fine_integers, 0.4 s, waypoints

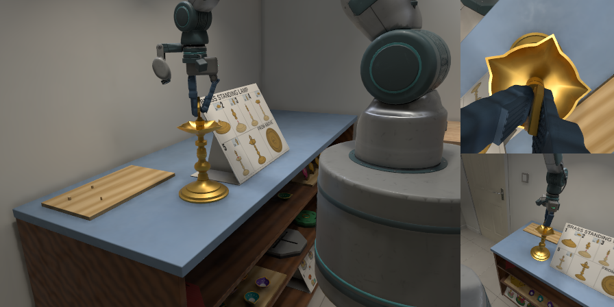R 567 10 248, 0 0 -100, 75 66 0, 6. Base. Camera -177 711 439, 64 -71 -30, -75 -66 -3
56654,1024,24802,-12861,-28645,-41,635,0,0,0

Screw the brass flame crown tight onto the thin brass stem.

56620,789,24771,-24730,-19429,-166,0,3,48,2
